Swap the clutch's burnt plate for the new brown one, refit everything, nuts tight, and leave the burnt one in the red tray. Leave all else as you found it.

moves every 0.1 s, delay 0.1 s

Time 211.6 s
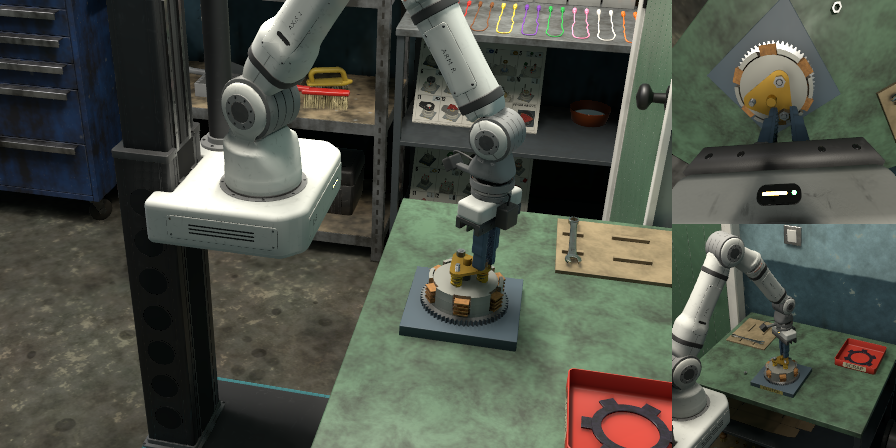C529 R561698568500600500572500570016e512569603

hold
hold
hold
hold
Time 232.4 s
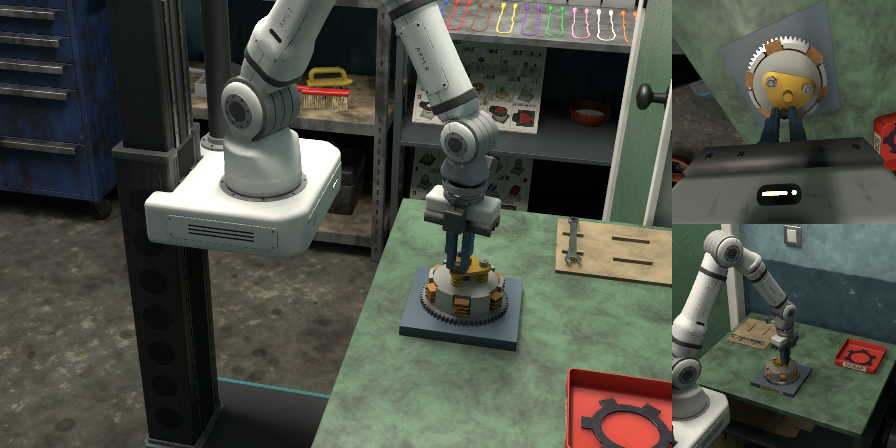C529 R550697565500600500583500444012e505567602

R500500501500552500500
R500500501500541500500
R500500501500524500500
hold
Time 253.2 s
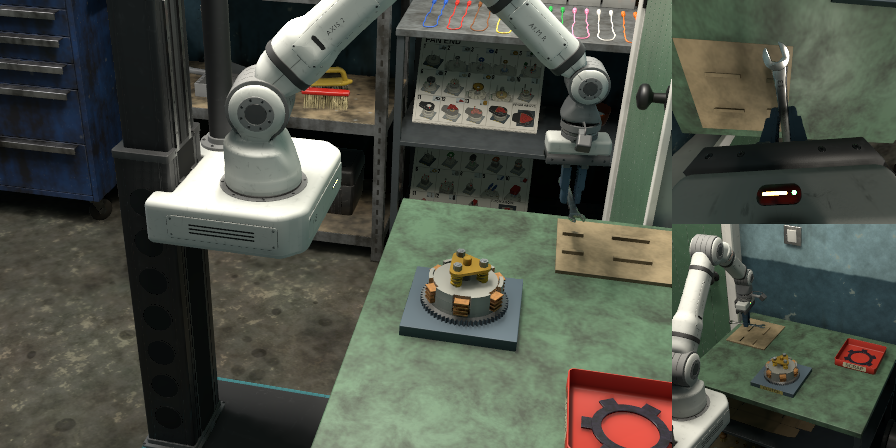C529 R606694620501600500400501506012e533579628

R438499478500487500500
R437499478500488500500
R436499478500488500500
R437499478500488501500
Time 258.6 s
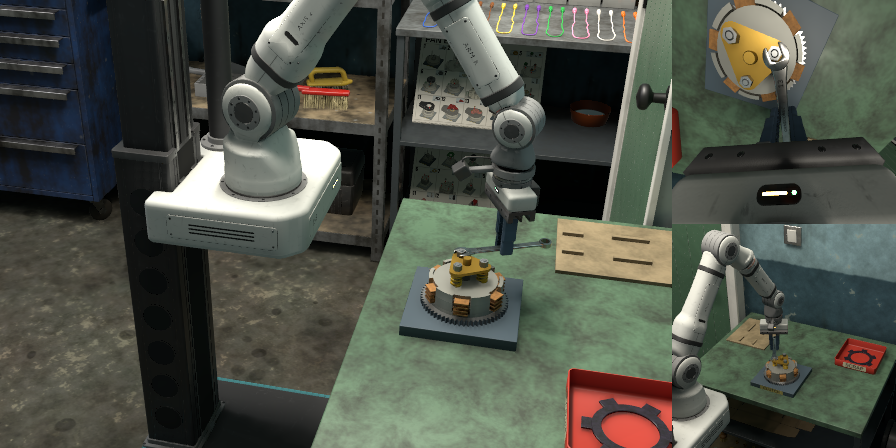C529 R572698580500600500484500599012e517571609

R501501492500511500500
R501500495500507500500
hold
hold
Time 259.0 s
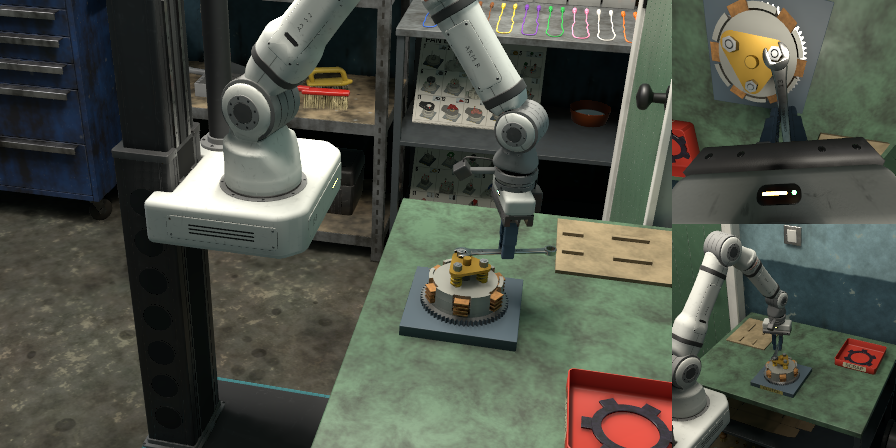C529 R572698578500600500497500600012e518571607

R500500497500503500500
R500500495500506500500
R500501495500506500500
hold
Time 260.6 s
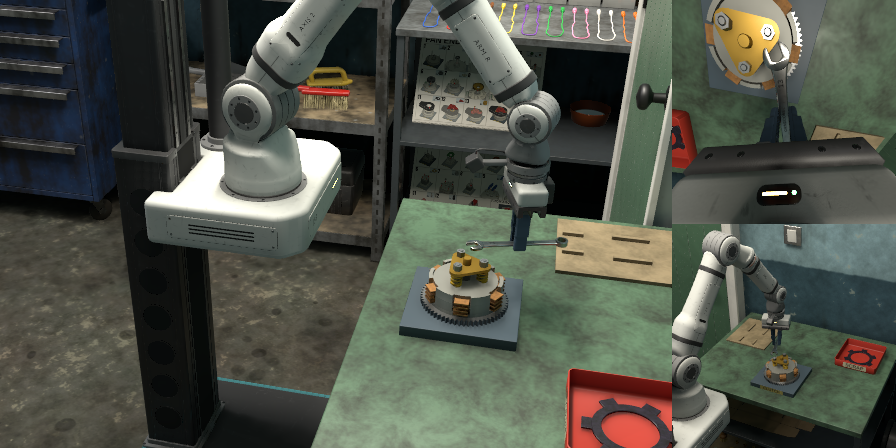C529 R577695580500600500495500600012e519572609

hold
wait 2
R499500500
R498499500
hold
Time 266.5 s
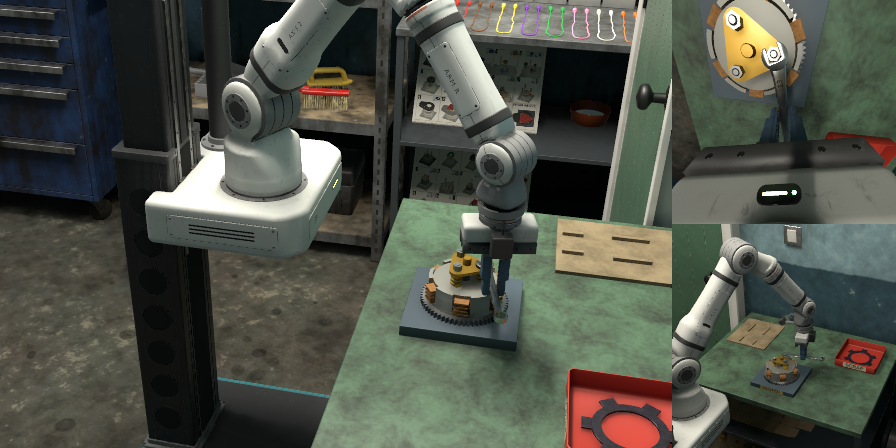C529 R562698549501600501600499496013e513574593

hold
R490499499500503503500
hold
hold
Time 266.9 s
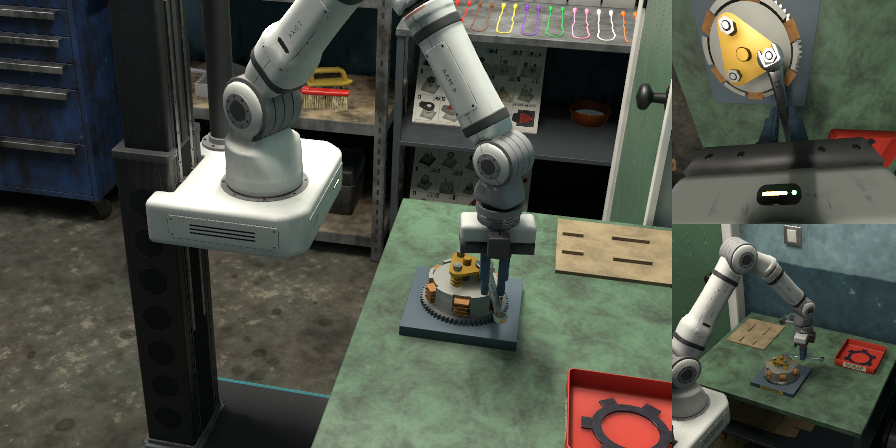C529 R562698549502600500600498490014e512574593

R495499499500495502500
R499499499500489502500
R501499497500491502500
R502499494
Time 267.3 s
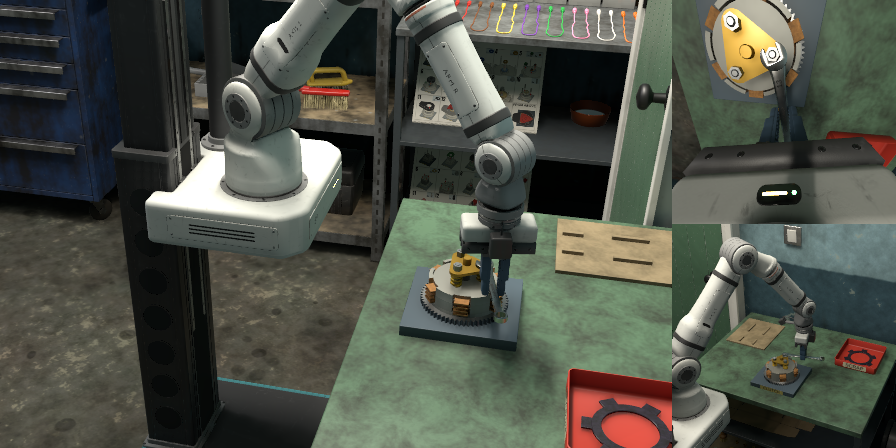C529 R562698549501600500600499498013e513574593

R503499490
R503499488
R503494489499499500500
R502489493
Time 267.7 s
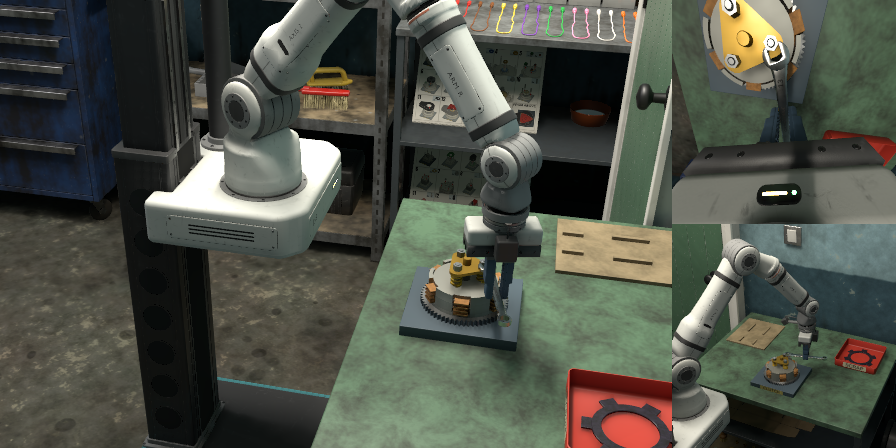C529 R563698546500600501600500500012e514576591

hold
R500496499
hold
hold
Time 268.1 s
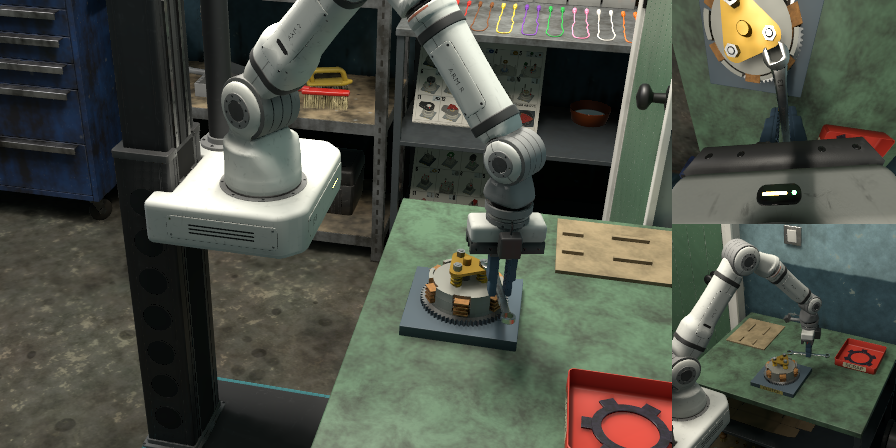C529 R563695544500600500600500501012e513576591

R499494500500492500500
R498490499500484500500
R492495497500477500500
R487505496500476500500
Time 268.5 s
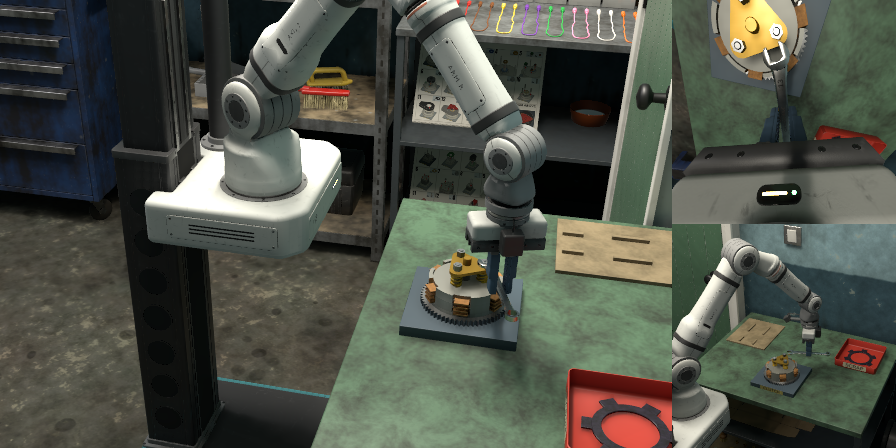C529 R563693544500600500599500512012e512575592

R490513497500484500500
R496515499
R500510500500499500500
hold
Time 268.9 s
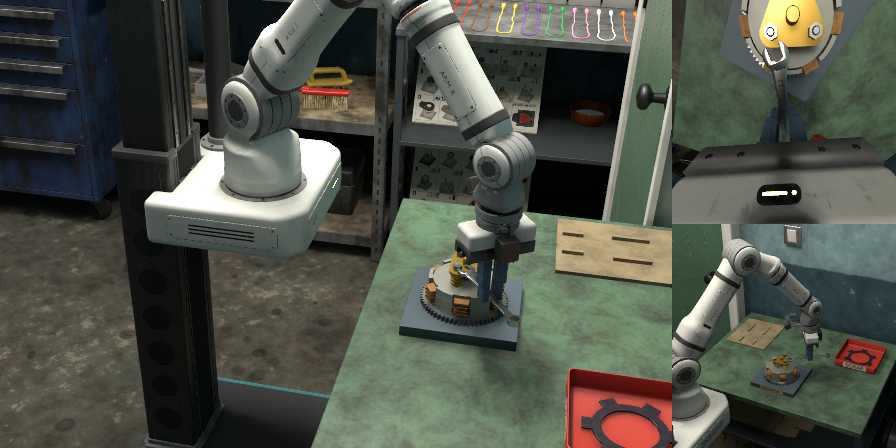C529 R560697543500600500594500534012e512575590

hold
hold
R499500504
R498500507
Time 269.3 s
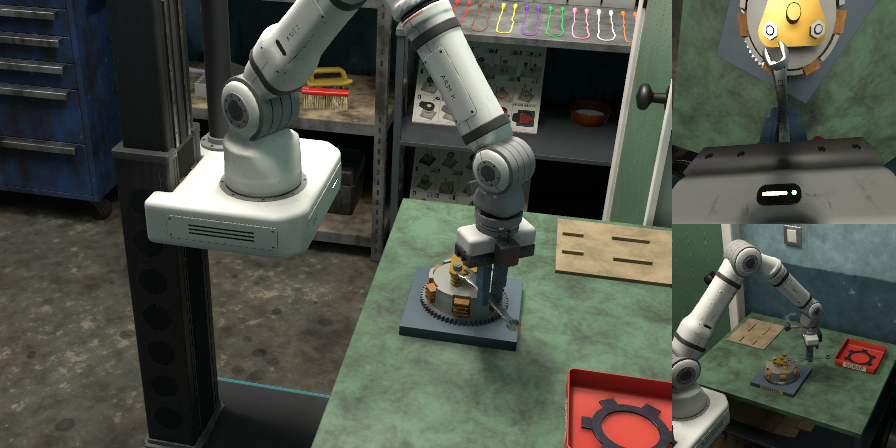C529 R560698543500600500594500534012e512576590

R497499506
R496499502500501500500
R490500497500510500500
R483500496500520500500
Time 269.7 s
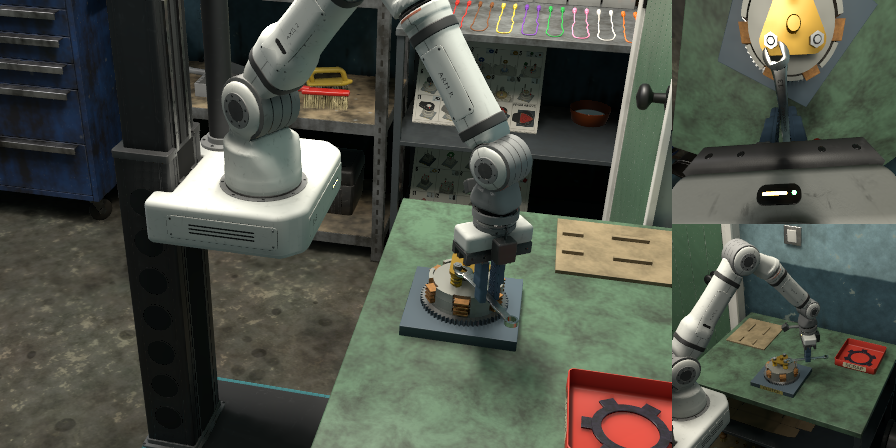C529 R559698545501600500594500533012e511575591

R480500496500524500500
R482500499500521501500
R487499502501514501500
R492499505501508501500
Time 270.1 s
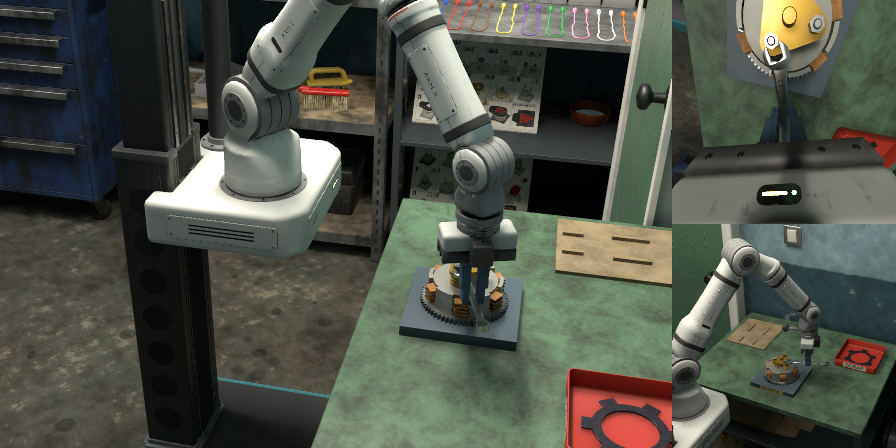C529 R552698543501600500600499504012e508573590

R495499508
R497500511
R497500512
hold
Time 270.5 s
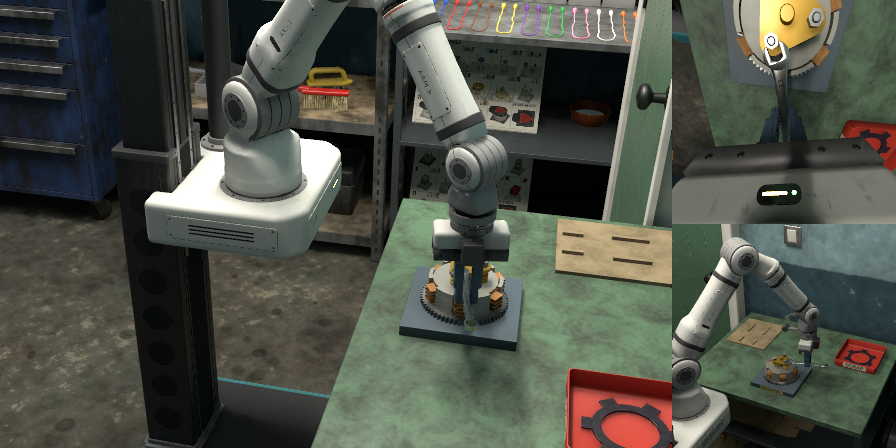C529 R551698543501600498600499496012e507572591

hold
hold
R500501503
R501501496
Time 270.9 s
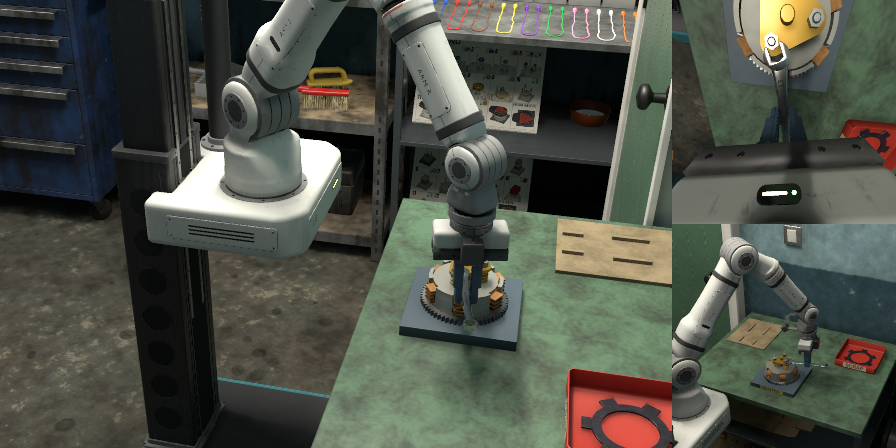C529 R550698543501600498600499496012e507572591

R502500493
R502500492500500500500
hold
hold
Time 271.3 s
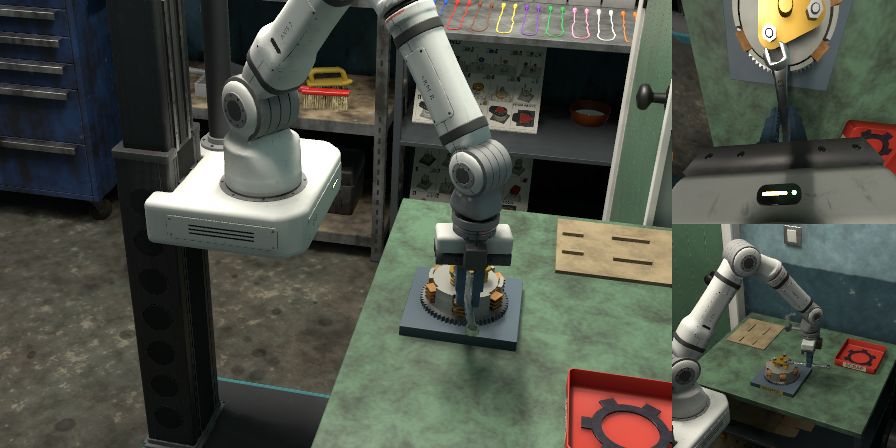C529 R551698541500600501600500497012e508574589

hold
R506497501500494500500
R512495503500488500500
R518493504500483500500
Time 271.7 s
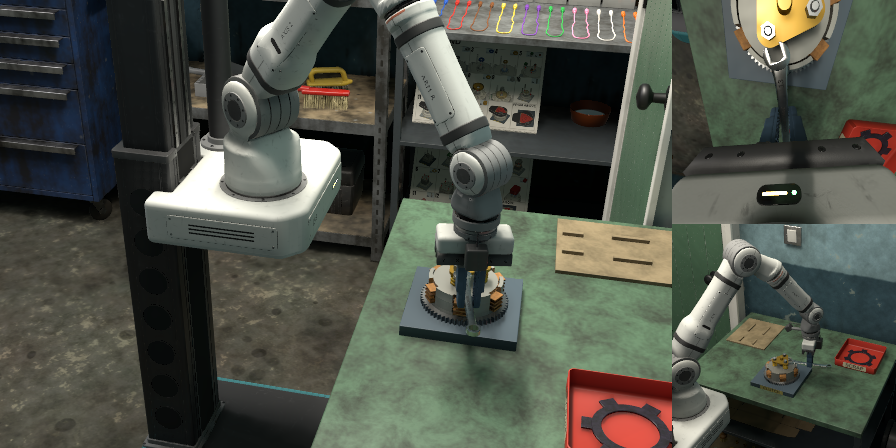C529 R552698541500600500600500499012e508574589

R520494505500480500500
R516500503500480500500
R508507502500483500500
R503507501500490499500
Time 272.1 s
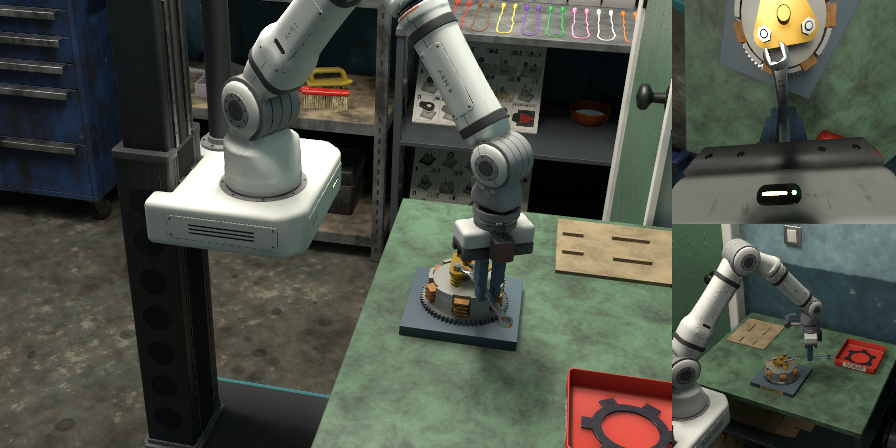C529 R559696542500600500597500525012e511575590

R501503501500496499500
R500500500500499500500
hold
hold
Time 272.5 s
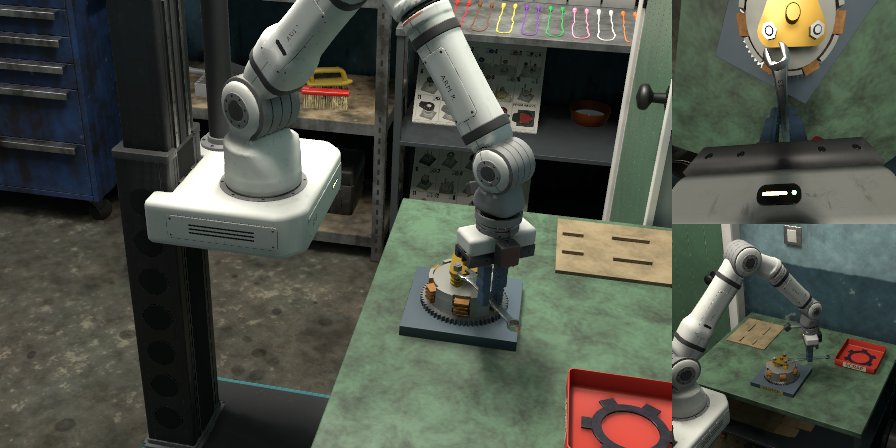C529 R560698543500600500594500535012e512576589

R505498506500492500500
R511496512500484500500
R517495517500477500500
R519494519500473500500
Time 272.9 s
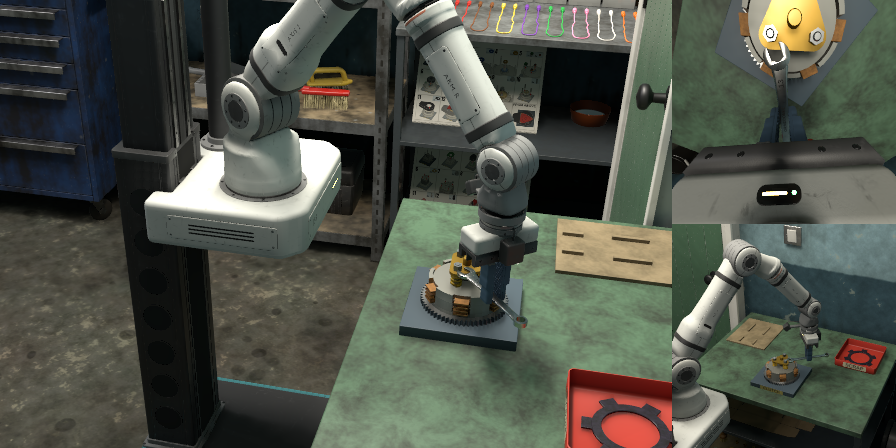C529 R562698545500600500590500544012e513576591

R520494520500470500500
R519496519500470500500
R514502515501473500500
R508508509501478500500
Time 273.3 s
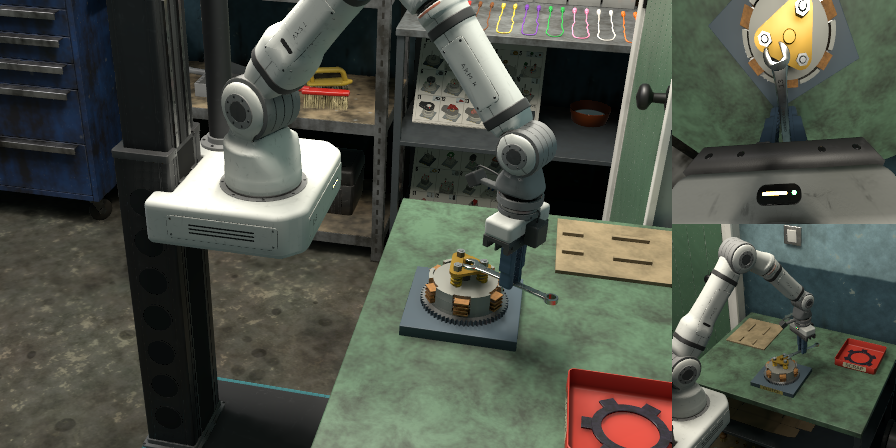C529 R570696553500600499565500576012e516575595

R504507504500486499500
R501503501
hold
hold
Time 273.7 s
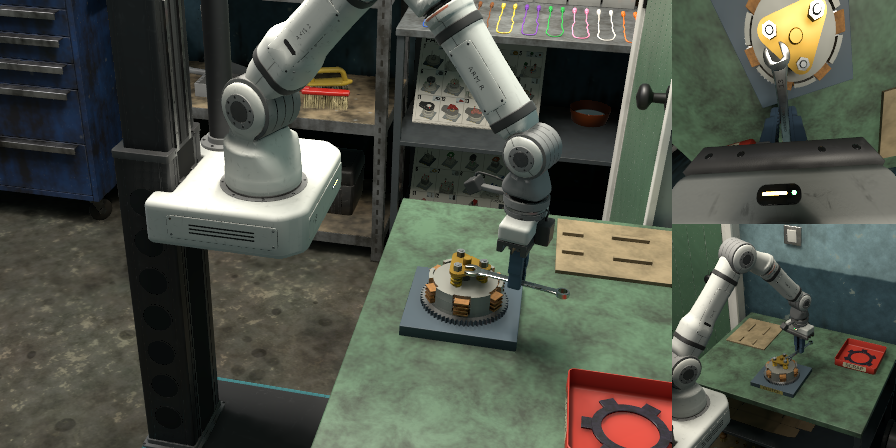C529 R572698555501600500547500588012e518576596

R497500502
R494500504
R494499502
R496499498500501500500
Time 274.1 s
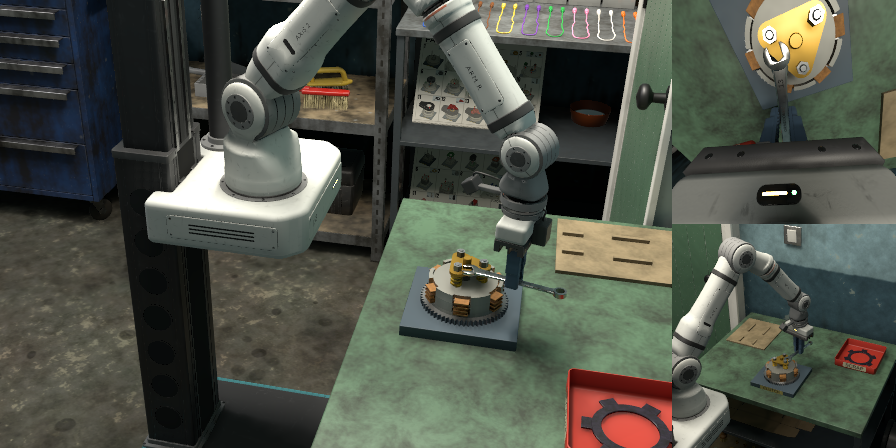C529 R571698556501600500547500588012e518576596

R494499492501510501500
R490500487500519501500
R488500485500523500500
R488500487500522500500
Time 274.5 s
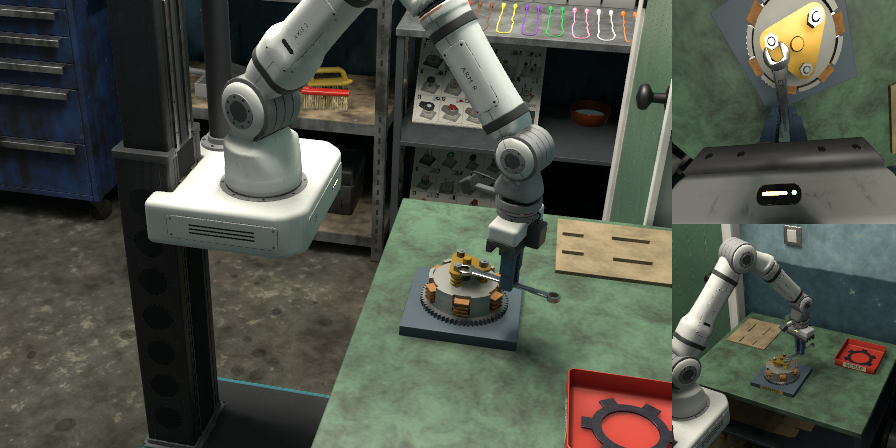C529 R569698553500600501559499581012e516576595

R489500492500515501500
R491500498499508501500
R491500503
R490500506
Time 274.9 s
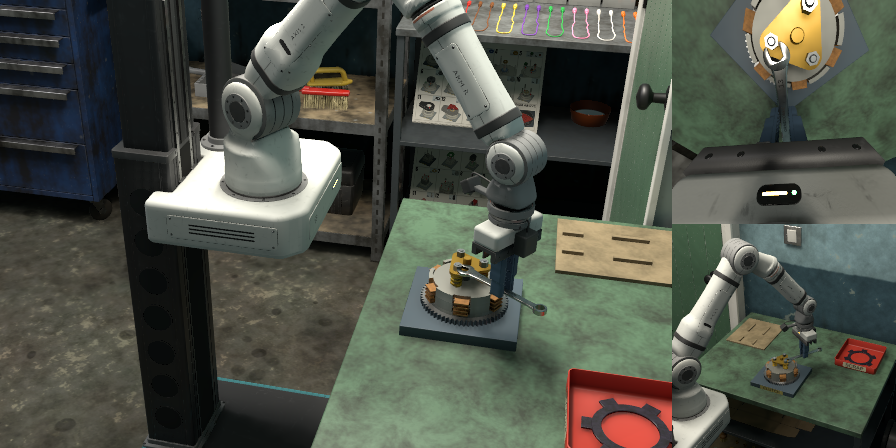C529 R565698549501600500576499565012e515575593

hold
R491501507502499502500
hold
hold
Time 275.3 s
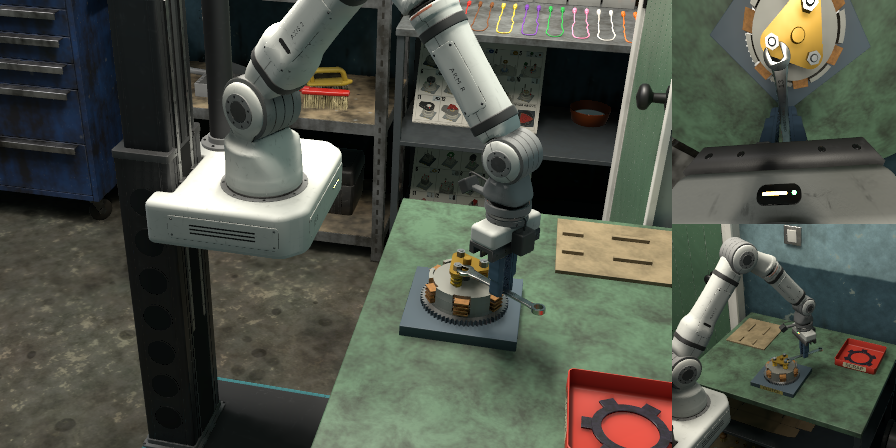C529 R565698549502600498577499564012e513574594

R498501503
R504501499
R507501497
R507500496
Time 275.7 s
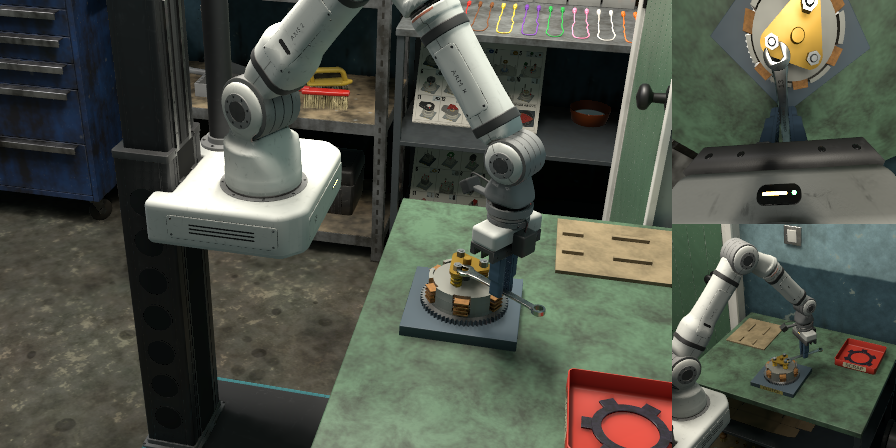C529 R565698549501600500576500565012e515576593

R503500498
hold
hold
hold
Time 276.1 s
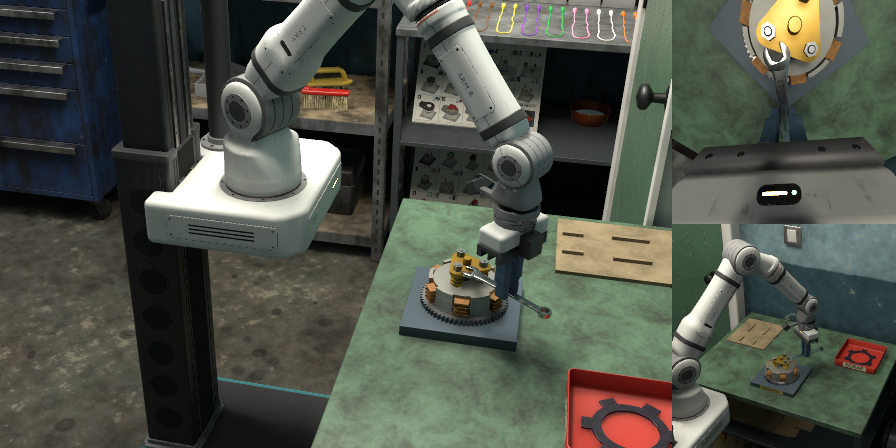C529 R567698548500600500576500565012e516577592

R500491500500503500500
R502484500500507500500
R510486498500517500500
R518497496500524500500
R515509496500519500500
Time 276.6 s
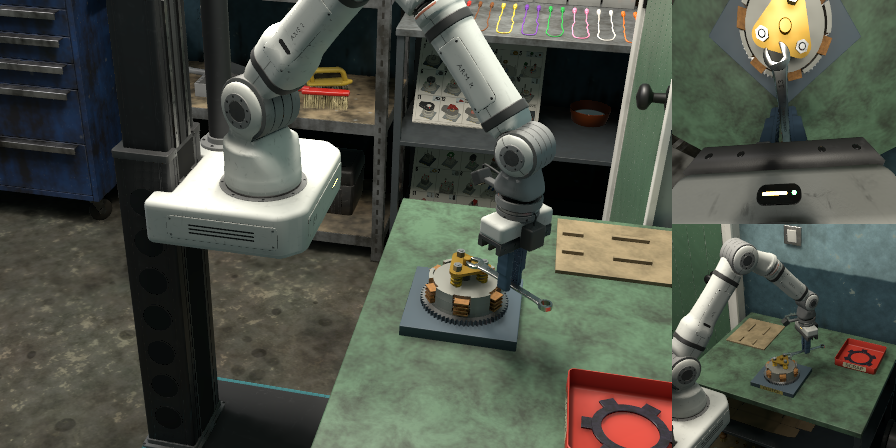C529 R569694548500600500583499556012e515576593

R506515499
R500510500
hold
R500500500
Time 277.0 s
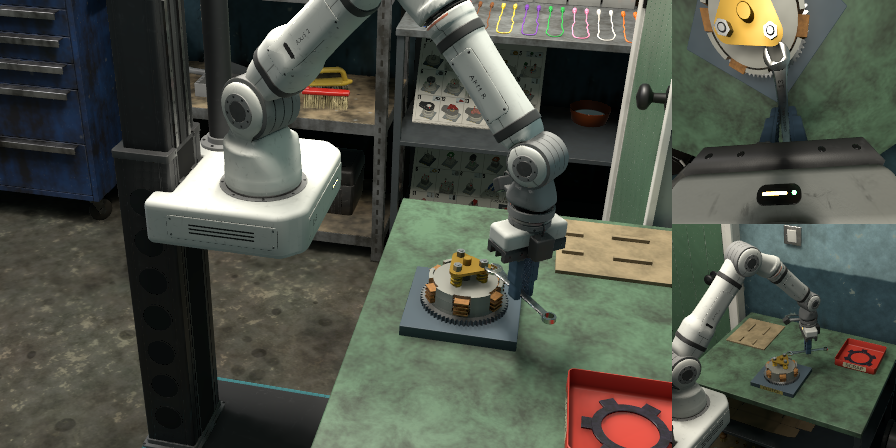C529 R572698547500600500591499541012e519579591

hold
R500500501
R499500504
R498499507
R497499506500499500500
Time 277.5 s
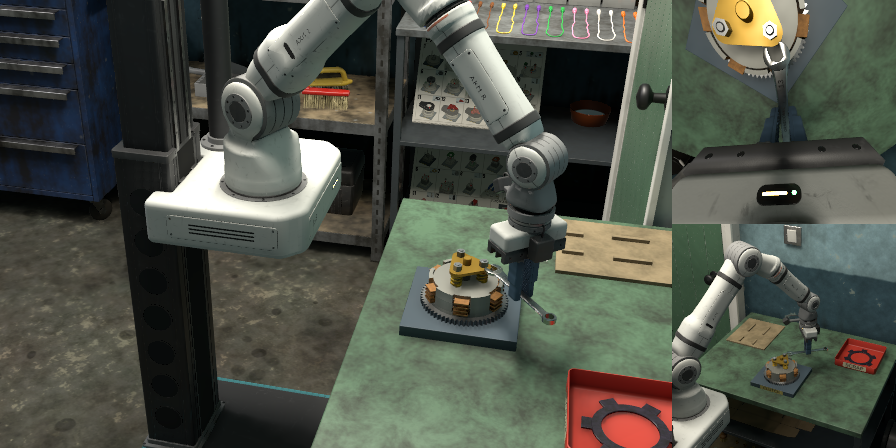C529 R572699547500600500591499541012e519579591

R496499502500501501500
R490500497500510501500
R484499495500520500500
R481499495500524500500
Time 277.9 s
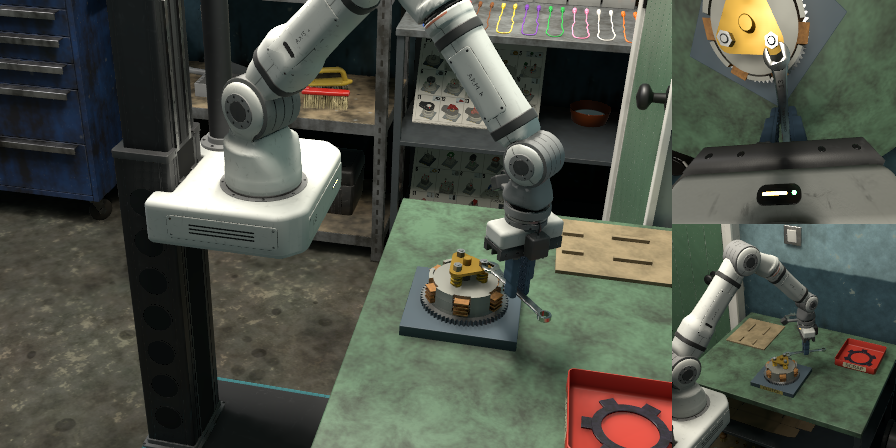C529 R571698548500600500593500537012e518578592

R482499497500522500500
R488500500500514501500
R493500503500508501500
R496499505
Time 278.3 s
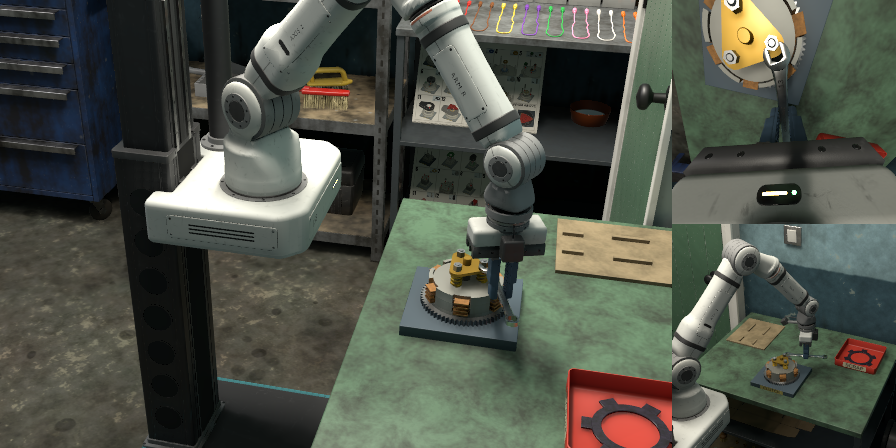C529 R564698547501600500600499507012e514576592

R497499507
hold
hold
hold
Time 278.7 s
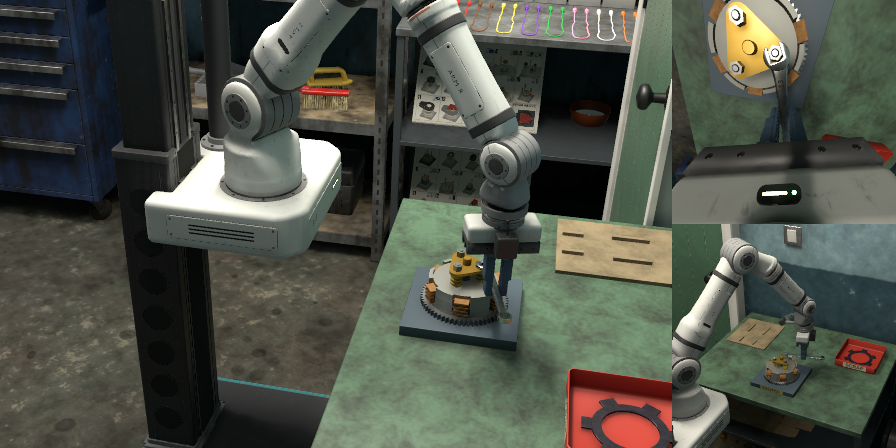C529 R563698549500600500600500505012e514575593

R504500501500494500500
R508499502500487500500
R514499503500479500500
R518500505500473499500
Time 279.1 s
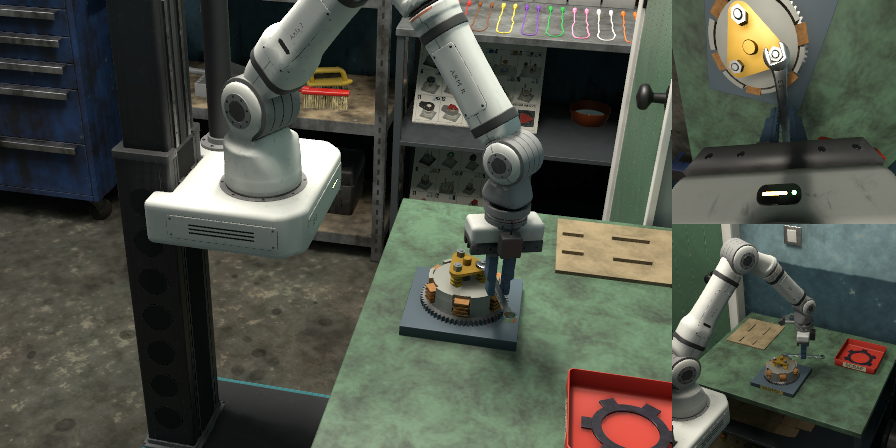C529 R564698549500600500599500513012e515575593

R519500508500469499500
R519500510500468499500
R517500512500469500500
R516500514500469500500
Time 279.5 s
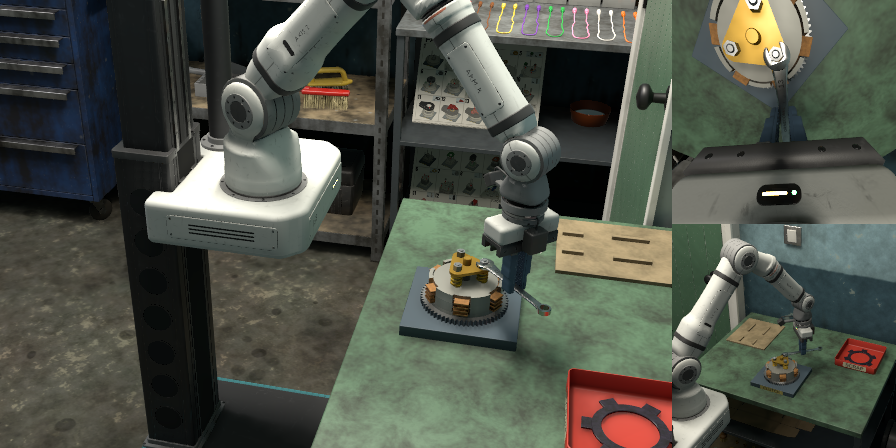C529 R572698552500600500586500552012e518577594

R514500516501469499500
R513500517501469499500
R510500518500469499500
R509500519500469500500
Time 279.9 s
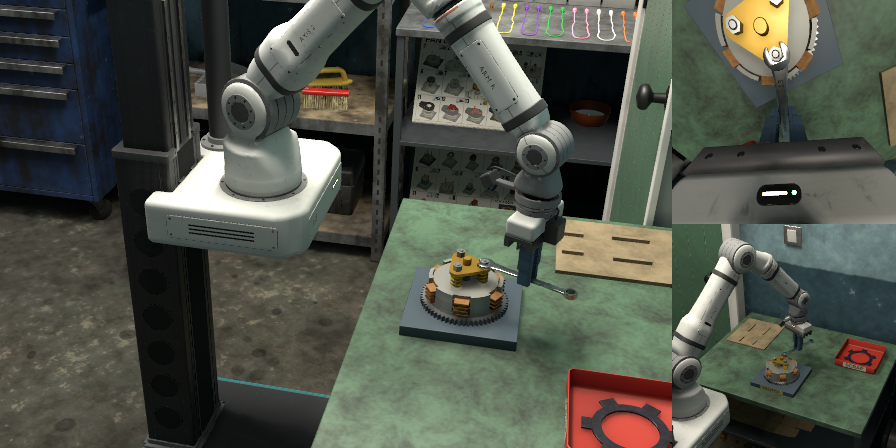C529 R578698558500600500555500583012e521578597

R506500520500469500500
R504499521501469500500
R502499520501471499500
R500499518501474499500
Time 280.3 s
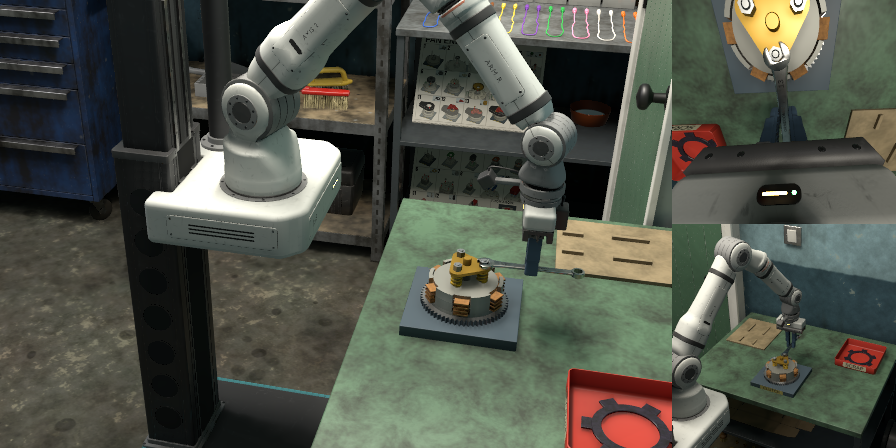C529 R580698566500600500514500599012e523577601

R499499515501479500500
R498500512500483500500
R498500510500486500500
R498500508500489500500
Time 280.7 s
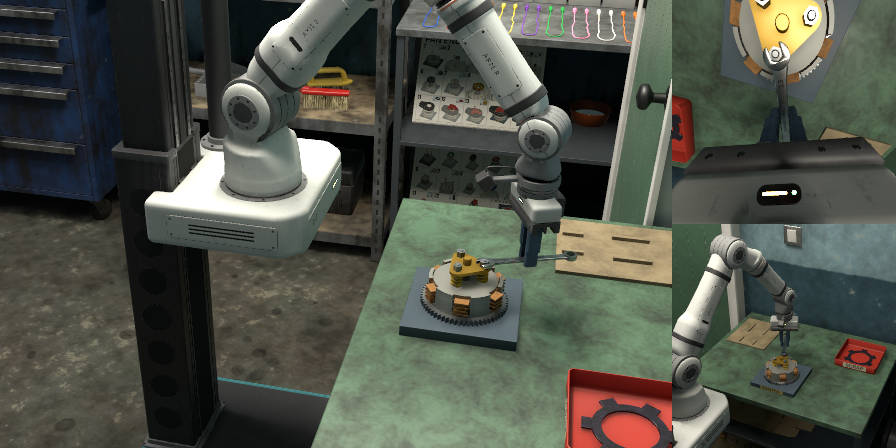C529 R580698572500600500482500598012e522575604

R499499505501493500500
hold
hold
hold
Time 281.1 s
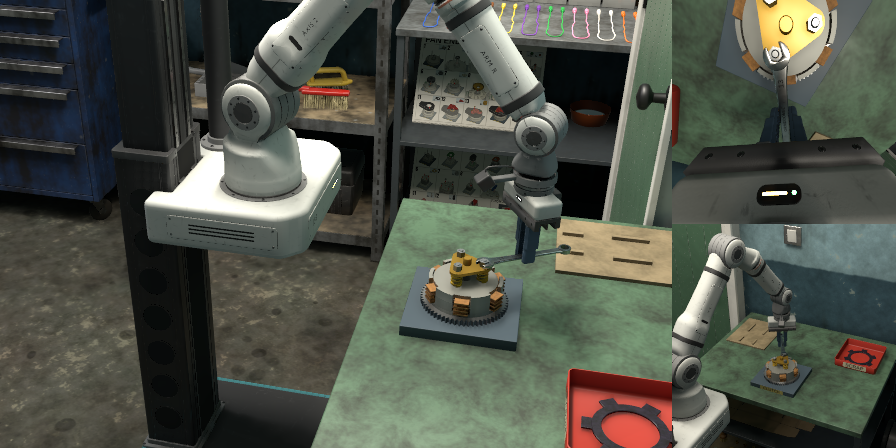C529 R580698575500600500470500596012e522575605

R501500499500502500500
hold
R503500500
R505499502500501500500
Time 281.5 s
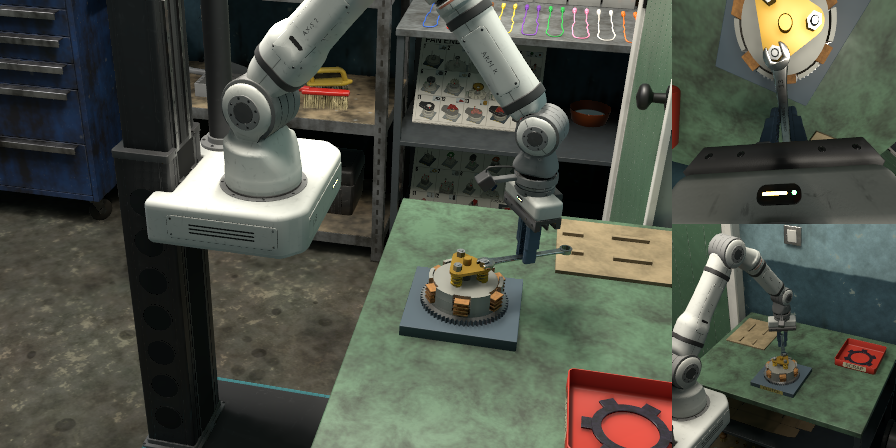C529 R580698575500600500472500596012e522575605

R508499505
R509499506
R508494505
R506489504
